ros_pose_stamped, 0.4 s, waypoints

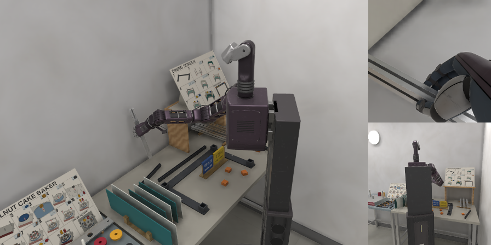R 620 -263 254, 41 -68 -60, 73 65 -24, 16, tips 13 26 104, 17 55 105, 4 54 105, -11 52 102, -23 51 91. Base. Camera 40 1139 1157, 20 -85 -50, -98 -19 -7
pose: {position: {x: 0.6198, y: -0.2626, z: 0.2539}, orientation: {x: 0.318, y: 0.837, z: -0.276, w: 0.350}}
gripper: {position: 0.0159}
thumb: {thumb_x: 0.0127, thumb_y: 0.0260, thumb_z: 0.1036}
index: {index_x: 0.0175, index_y: 0.0553, index_z: 0.1048}
middle: {middle_x: 0.0040, middle_y: 0.0536, middle_z: 0.1045}
ring: {ring_x: -0.0108, ring_y: 0.0522, ring_z: 0.1025}
little: {little_x: -0.0226, little_y: 0.0514, little_z: 0.0912}
base: {forward: 0.0000, left: 0.0000, turn_left: 0.000}

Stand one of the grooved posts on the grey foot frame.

pose: {position: {x: 0.6209, y: -0.2614, z: 0.2540}, orientation: {x: 0.318, y: 0.837, z: -0.276, w: 0.350}}
gripper: {position: 0.0014}
thumb: {thumb_x: 0.0150, thumb_y: 0.0536, thumb_z: 0.0908}
index: {index_x: 0.0170, index_y: 0.0388, index_z: 0.0988}
middle: {middle_x: 0.0030, middle_y: 0.0476, middle_z: 0.1025}
ring: {ring_x: -0.0098, ring_y: 0.0472, ring_z: 0.1005}
little: {little_x: -0.0236, little_y: 0.0514, little_z: 0.0912}
base: {forward: -0.0216, left: -0.0140, turn_left: 0.054}
